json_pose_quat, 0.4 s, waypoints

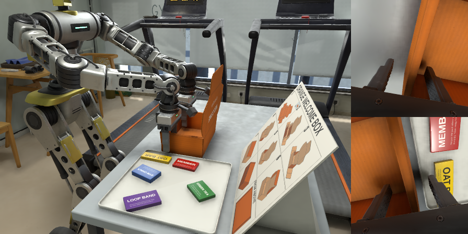R 561 -185 797, 0 0 -100, 0 -100 0, 66. L 558 29 795, 0 0 -100, -2 -100 0, 56. Base. Camera 836 -936 1219, -30 88 -38, 95 32 -1
{"right": {"position": [0.561, -0.185, 0.797], "rotation": [0.002, 1.000, 0.001, 0.000], "gripper": 0.066}, "left": {"position": [0.558, 0.029, 0.795], "rotation": [0.000, -1.000, 0.011, 0.000], "gripper": 0.056}, "base": [0.000, 0.000, 0.000]}

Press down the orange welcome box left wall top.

{"right": {"position": [0.561, -0.185, 0.817]}, "left": {"position": [0.560, 0.030, 0.816], "rotation": [0.001, -1.000, 0.011, -0.001]}}
